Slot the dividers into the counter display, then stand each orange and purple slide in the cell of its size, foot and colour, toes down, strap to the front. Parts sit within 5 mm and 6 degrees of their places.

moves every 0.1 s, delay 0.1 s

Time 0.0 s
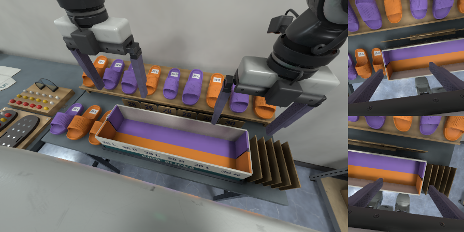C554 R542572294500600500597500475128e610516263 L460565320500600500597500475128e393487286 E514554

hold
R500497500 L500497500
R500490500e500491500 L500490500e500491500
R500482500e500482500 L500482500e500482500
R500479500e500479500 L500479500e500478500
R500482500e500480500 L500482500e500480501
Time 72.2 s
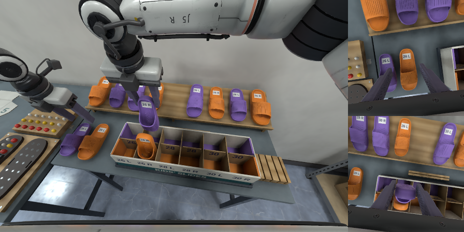C550 R476576328504597526599500485056e547508297 L402602332504598518599499485077e365537254 E500550

L455521516499500501500e500501500
L468532514
L482540513
L493538509
L499527506
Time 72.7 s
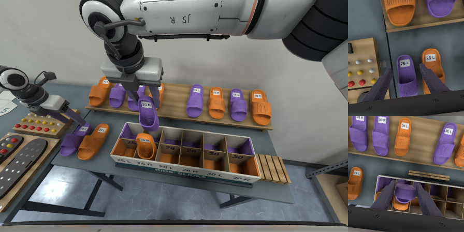C550 R476576328504597525599500485056e547508297 L384619340503599517599499485077e366540256 E500550

L501514502
hold
hold
hold
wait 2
R500510501502500500500e500500500 L500511503
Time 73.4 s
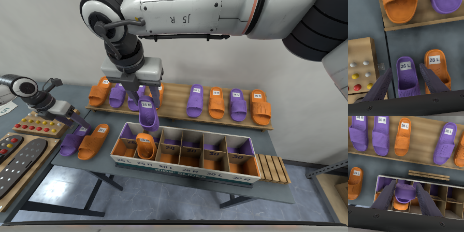C550 R476576328504597525599500485056e547508297 L384624341503598517599500485077e367543257 E500550

R499521502504500500500 L499523505
R499532502503499500500 L499524504
R499538502502500501500 L500518502500500500478
R500538501 L501510502
R500534500500500501500 L501505503500500500479
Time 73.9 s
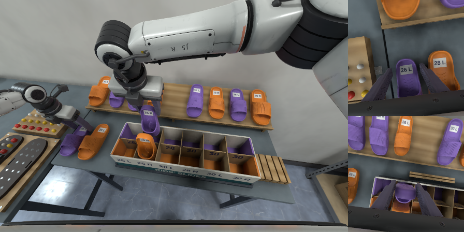C550 R476589329504595529599501485056e547513299 L384633342503599517599500485077e368546260 E500550

R500528500
R500521500
R500511500
hold
R500500500 L500499500
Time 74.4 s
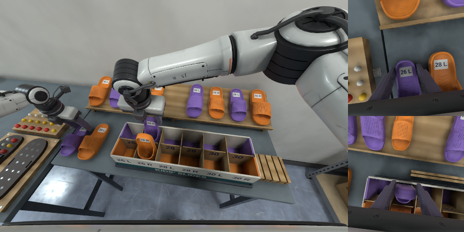C550 R476603329503596529599501485056e546520300 L384634343503599517599500485058e369546261 E500550

hold
hold
hold
hold
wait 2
R500500500500500500503 L499484497499500500500
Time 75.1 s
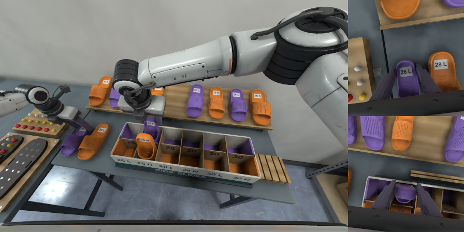C550 R476603329503596529599502485056e546520300 L384634343503599517599500485056e369546261 E500550

R500500500500500500505 L499468492498500501500
L498459484497500501500
R500500500500500500503 L497457475496500500500
L495461467496500500500
L494467460495500500500
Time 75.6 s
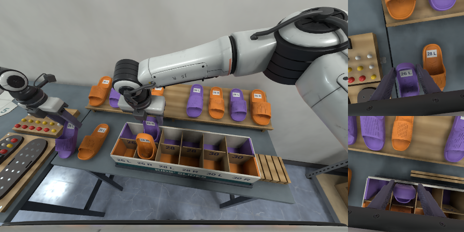C550 R476603329503596529599502485064e546520300 L383615335502599513599500485056e365541255 E500550

L494475457495500500500
R500497500 L494483459496501500500
R500482499 L496491465497501500500
R501467499500500499500 L497495474497500500500
R508461503 L498489484
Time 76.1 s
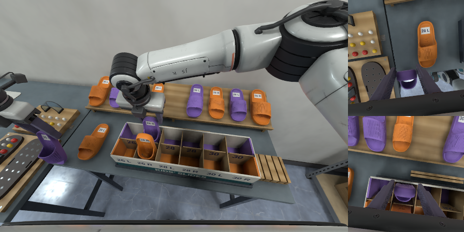C550 R476598329503595530599502485064e547518300 L380605314501600507599500484057e360535238 E500550

R517464509500500499500 L500479494
R529480518500500499500 L508465501500500500500
R539497525501500499516 L516456504501500500500
R543505528 L521454506502500500500
R543506528 L524457507503500500500
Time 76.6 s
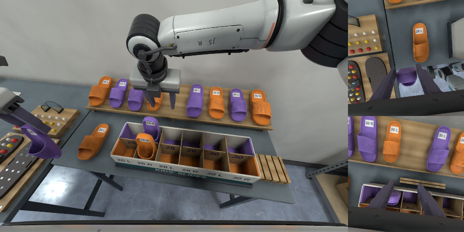C550 R491586337505595530599500485064e558512299 L384588312501600507599500485056e360534236 E500550

R543506528e519503501 L533467509503500499500e504493521
R543505528501500500500e531503496 L541478511503500499500
R544504529 L546488513503500499500
R544505528501500500500 L550497514503500499500
R544506528 L550501514503500499500
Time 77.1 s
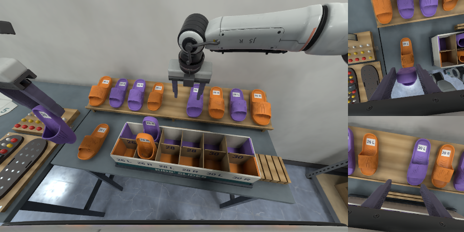C550 R515589353504595531599500485080e576514298 L405574318502599513599500485056e363531248 E500550

R543505528 L549501514503500499500
R543505528501500500500 L550500513503500499500
R543505528502500500500 L550499513504500499500
R543505528 L550499514504500499500e522494534
R542506528 L550500513504501499500
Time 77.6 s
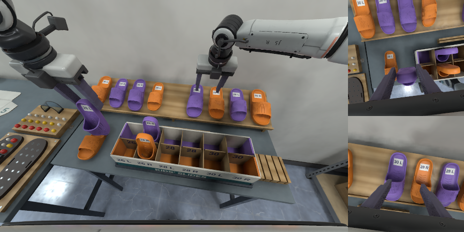C550 R539592368504594533599500485080e589519294 L433574325503598520599500485056e372530268 E500550

R537512527501501499500 L547500513503501499500
R530518525 L543500512503500499500
R518520518 L532503509
R507518511 L520506505502500499500
R501510505 L508504503
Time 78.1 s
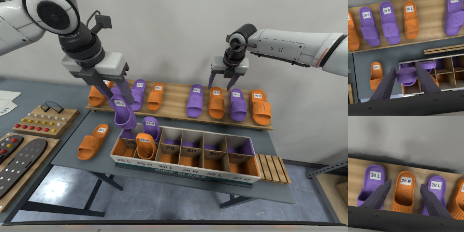C550 R555600380505594533599500485080e590526294 L455575331503597524599500485056e386528284 E500550

R499503501501500500500
L500500500
hold
L500502500
L500511502
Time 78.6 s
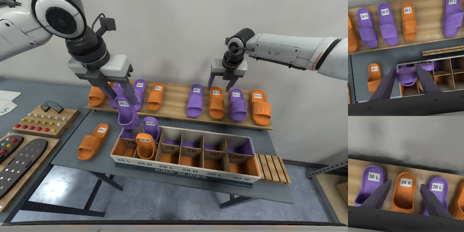C550 R555602381505594534599500485080e590527295 L457576331504597525599500485056e387529285 E500550

L500522504499500500500
L501532504499500499500
L501537503
L501536501e498513498
L501532500500500499500
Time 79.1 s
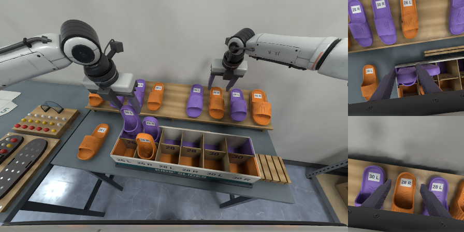C550 R555602381505594534599500485080e590527295 L457591333505597524599499485056e386535285 E500550

L500525500
L500519500500501500503
L500511500
L500503500500500500505
hold
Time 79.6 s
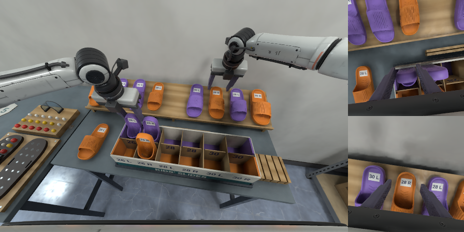C550 R555602381505594534599500485080e590527295 L457601333506597525599498484057e386540284 E500550

hold
hold
L500499500500500500503
hold
hold
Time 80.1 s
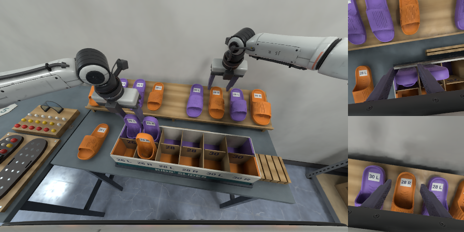C550 R555602381505594534599500485080e590527295 L457602333506597524599498484064e386540284 E500550

hold
L500497500
L500481499
L501466501501500501500
L507469517503500501500
L513481535505500501512
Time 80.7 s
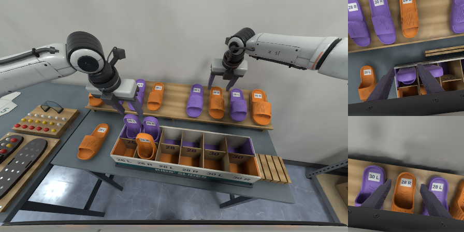C550 R555602381505594534599500485080e590527295 L458592334505596526599499484064e386537285 E500550

L516494547506500500500e522495517
L518503552507500499500
L518507554508501499500
L518508554508501499500
L518508555508500499500
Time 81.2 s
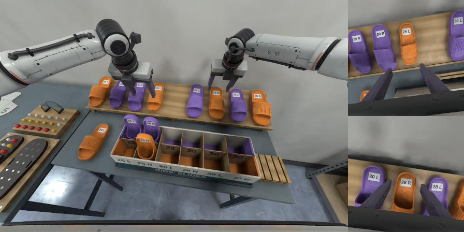C550 R555602381505594534599500485080e590527295 L467591361506593536599500483076e399536294 E500550

L518509554508500499500e531504513
L517514551508501499500
L514518546507501499500
L509521532
L504519519
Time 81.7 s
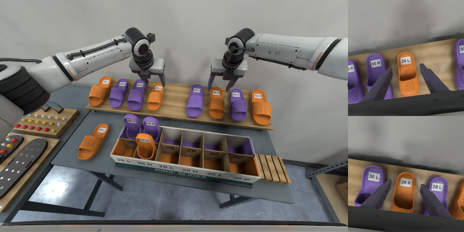C550 R555602381505594534599500485080e590527295 L476598387508588546599501483076e418540301 E500550

L501512509
hold
hold
hold
L501511506
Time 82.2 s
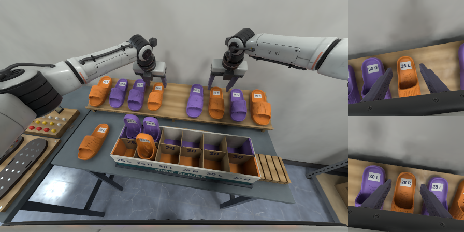C550 R555602381505594534599500485080e590527295 L477602391508588547598501483076e422543302 E500550

L501521512501500500500
L502522511
L501516508501500500479
L501508506
L500503504500500500480
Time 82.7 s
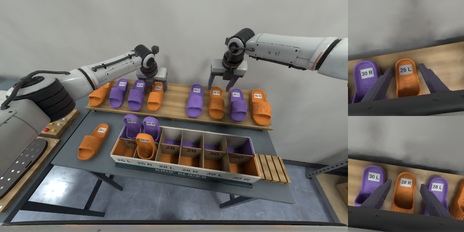C550 R555602381505594534599500485080e590527295 L477611395508587548598501483076e428547302 E500550

L501501502
hold
hold
hold
hold
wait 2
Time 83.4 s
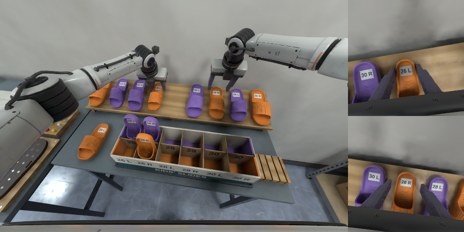C550 R555602381505594534599500485080e590527295 L477611396508587548598501483057e429547302 E500550

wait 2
L499489494497500500500
L498478487493499500500
L496471479491499501500
L495471471489500502500e493479502
L494473466488500502500e488480499
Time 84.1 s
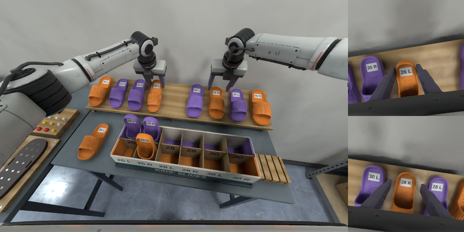C550 R555602381505594534599500485080e590527295 L476602389506592539599500483057e427543303 E500550

L494478463488499502500e487484498
Re500496499 L494485462489499502500
L494490464490499502500
L494496470491500501500
L496498478493500500500
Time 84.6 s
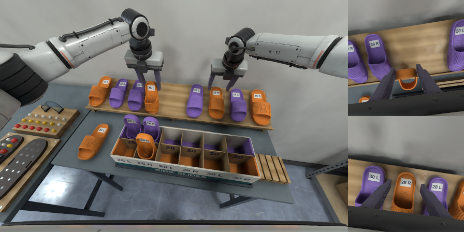C550 R555602381505594534599500485080e590526295 L473592370503598521599500485057e420534302 E500550

L498490488
L499478494
L498463495
L496454493501500500500
L491451493
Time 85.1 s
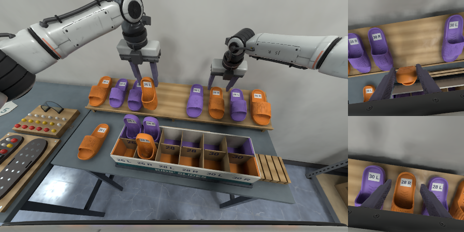C550 R555602381505594534599500485080e590526295 L471580364503599516599499485057e417530301 E500550

L485452493502500500500
L482455488502500500500
L480459481503500500500
L481467471503500500500e471480484
L484477461502500500500e466480479
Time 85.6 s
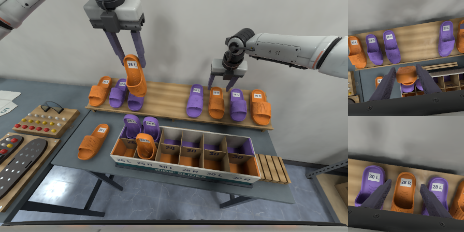C550 R555602381505594534599500485080e590526295 L462555356503598522599500485057e410520297 E500550

L488487454e466482476
L491494450500500500500e469489477
L492497449e472496479
L493499449500500499500
L493501449
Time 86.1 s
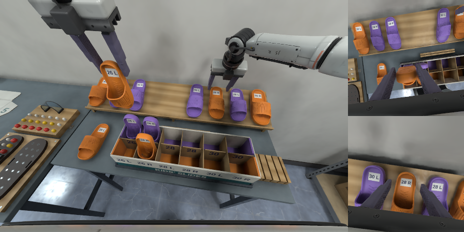C550 R555602381505594534599500485080e590526295 L456549330504597525599500485057e392512285 E500550

L493506452500500500500
L496523468
L499541484
L500550495
L500547499e493517497
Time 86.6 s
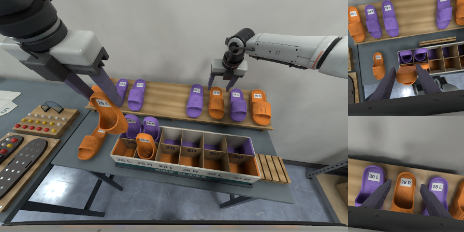C550 R555602381505594534599500485080e590526295 L453561313504597526599500485057e382517278 E500550

L500537499e496513498
L500525499
L501513500
hold
hold
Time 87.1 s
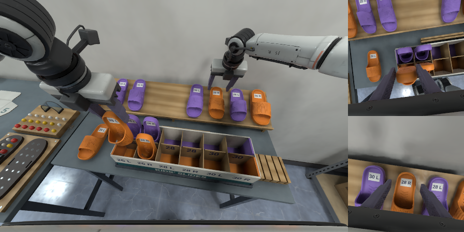C550 R555602381505594534599500485080e590526295 L454576313504597525599500485057e379524277 E500550

L500499500
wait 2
R501511503 L500512501499500500500
R502521506 L501525503498500499500
R502523507 L502534503
R501517505500500500478 L501537502500500499500
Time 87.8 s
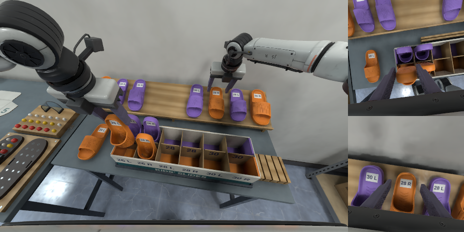C550 R555607383505594534599500485080e589529296 L454582313504597524599499485057e379527277 E500550

R501509504 L501536501500500499500
R500503503500500500479 L500532500
R500500502 L500525500
R500500501 L500519500
L500510500e500500500
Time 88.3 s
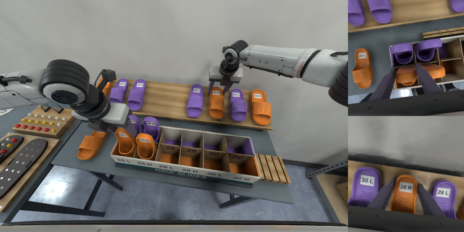C550 R556612385505594533599500485063e586532297 L454600314506597523599498485057e378536277 E500550

Le500496500
hold
hold
hold
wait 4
R499488494498500500500
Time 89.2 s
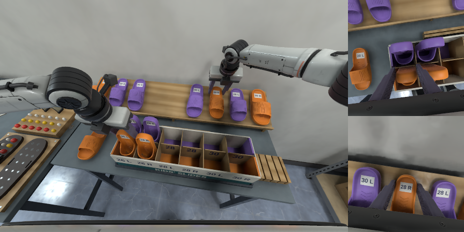C550 R556611385505594534599500485060e586532297 L454602314506597523599498485057e378535277 E500550

R498475487496500500500 L500501500500500500505
R497466480495500501500
R496467473494500501500 L500501500500500500508
R496470467494500501500 L500500500
R495475462494500501500
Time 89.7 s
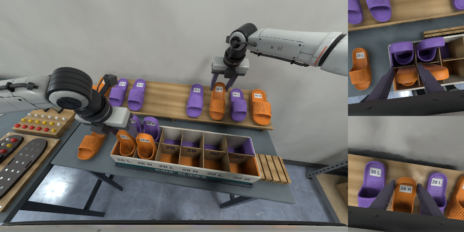C550 R554598376504596527599500485060e591525294 L454602314506597523599498485065e378535277 E500550

R495482461494500501500
R495489461493500501500 L500497500
R496496467494500501500 L500482499500500501500
R497499475495500500500 L499467501
R498492485 L493465514503500501500
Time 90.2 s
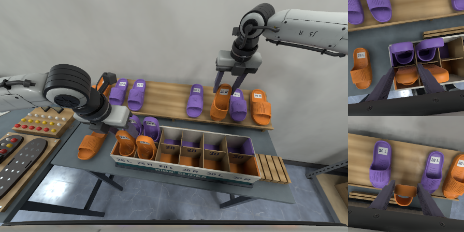C550 R552588357502598519599500485060e600518288 L454599314505597523599498485065e379534277 E500550

R497481491 L486473530505500501515
R489469485500500500500e501482494 L480485542506500500500
R481466473501500500500e502478492 L478495548507500499500
R475472464502500500500 L477500550507500499500
R471482459502500500500 L477501552508500499500
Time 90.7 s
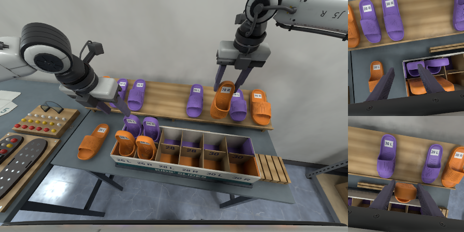C550 R546577347503598517599500485060e601512285 L446587331505595532599500484073e377531275 E500550

R469491456502500500500 L478501552508500499500
R468497455502500499500 L478501551508500499500
R468500454 L478500552509500499500e503503504
R467501454501500500500 L478500552509499499500e505503507
R468500456502500501500e480485504 L477500551508499499500e507503508
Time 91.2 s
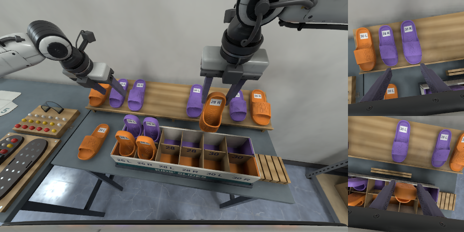C550 R530572323504597522599499485060e598505284 L434587359508589544599499484080e377534275 E500550

R471501459502500500500e477484504 L478501551508500499500e509504511
R478504469 L481505551508500499500
R485506480 L486512550507500500500
R493504491 L494523544
L501532536502500500500
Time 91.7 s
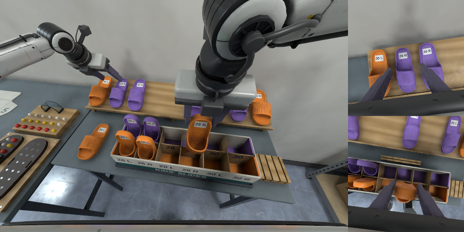C550 R516573304505597525599499485060e588498287 L423589387509583555599500485080e384536283 E500550

L504530526
R500500500 L503522517
L502512508
R500500500
hold
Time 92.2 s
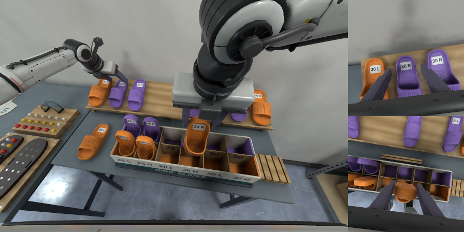C550 R516573303504597525599500485060e587498287 L424602399509582556599500484080e394543290 E500550

hold
R499512501502500500500 L501510507
R499526501503500500500 L502520512
R499535502 L502522512
R499537502501500501500 L501516509501500500479
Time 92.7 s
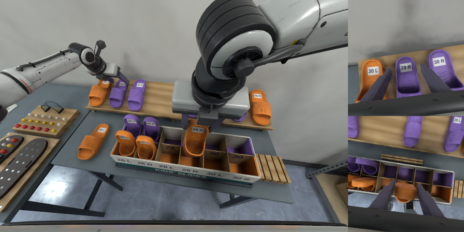C550 R515579304504596527599500485060e586500289 L424606402509582556599500484080e398545292 E500550

R499536500e496515509 L501508506
R499533500500500501500e496514508 L501502504500500500480
R499527500e496514507 L501500502
R500519500e497511505 L500500501
R500510500e499505502
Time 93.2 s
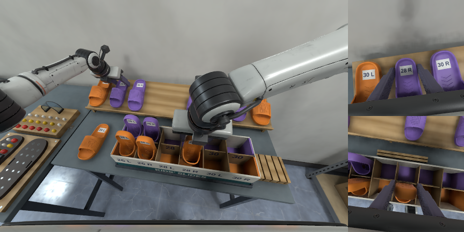C550 R515598304503596528599501485060e584509294 L425611405509582556599500484062e402547294 E500550

hold
hold
hold
hold
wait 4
R500500500500500500503 L499488494496500501500
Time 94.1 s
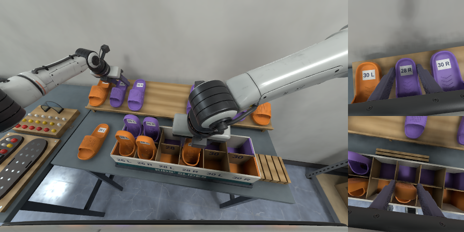C550 R515600304503596528599502485060e583511294 L425611405509582556599500484061e402547294 E500550

R500500500500500500506 L498475487491500501500e500478503
L497468480488500502500e500475502
R500500500500500500509 L496468472486500502500e499478502
L495471466485500502500e495478498
L494476462485500502500
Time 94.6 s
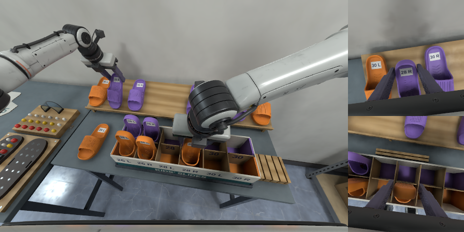C550 R515600304503596528599501485069e583511294 L423597395507591540599500484061e402538295 E500550

L494483460486500502500
R500497500 L494489462487500502500
R500482499 L495495468489500502500
R502466500500500499500 L497497476492500501500
R511463509 L498490486495500500500
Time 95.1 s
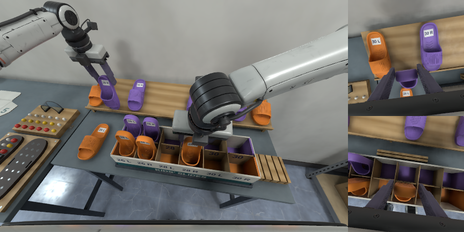C550 R515594304503596528599501485069e584509293 L420589376503598519599500484061e397531292 E500550

R521470520500500499511 L499478494
R532483530501500499500 L500463493500500500500
R537495535 L500457487e492479491
R539500537 L505467476501500500500
R539500538502500500500e527509484 L515484468501500500500
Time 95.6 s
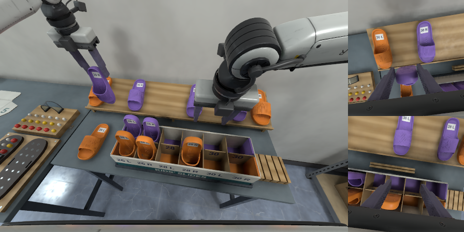C550 R530584318504596528599500485080e598506285 L420573369503599517599500484061e394524290 E500550

R539500539e523508485 L531495473
R539500539502500499500e519508487 L545499483501500500500
R540501539 L552501490
R539500538502501499500 L552501492500500499500
R539500538 L552501492500500499500
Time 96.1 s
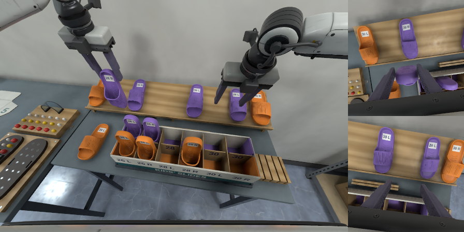C550 R552584339504595530599500485080e610512277 L441571358502598519599501484061e392522288 E500550

R539500538502500500500 L552501492
R539500538502500500500 L552501492e527495514
R538501538502500499500 L552501492501500499500
R533508540502499499500 L551500493
R527517540502498499500 L551500493
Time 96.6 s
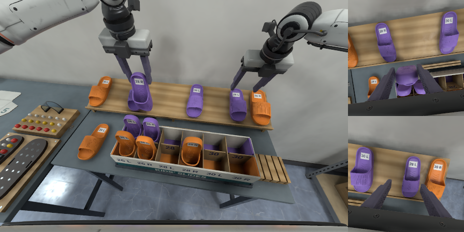C550 R574585360505594533599500485080e613517276 L470571353503598520599500485061e406521296 E500550

R517528537 L552500493
R508535532501498499500 L552501492501500500500e539495509
R502532522 L551501492e539495506
R500524512 L551500492e541496504
R499512505 L551500490501500499500e541497502
